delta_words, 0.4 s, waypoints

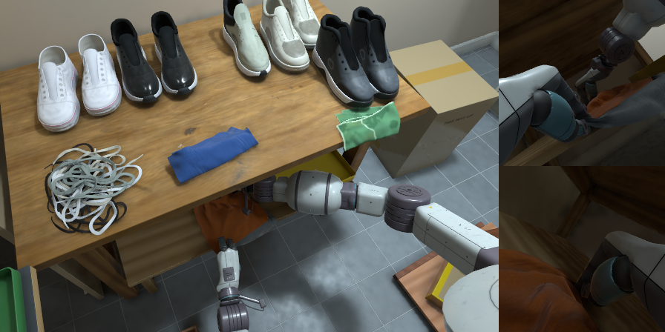R -139 1118 665, -50 83 25, -74 -56 37, 0, tips 15 60 149, 27 56 152, 5 66 156. L -61 1122 428, -16 60 79, 12 80 -59, 0, tips 21 -48 154, 31 -65 156, 6 -63 154. Base. Camera 1495, 1 83 56, 100 -1 0

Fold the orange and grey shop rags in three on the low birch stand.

R right 11 up 32 away 5 cw 2t509514494i502488494m502488494 L down 2 tipaway 0t503479492i498517493m501506497 B500500500
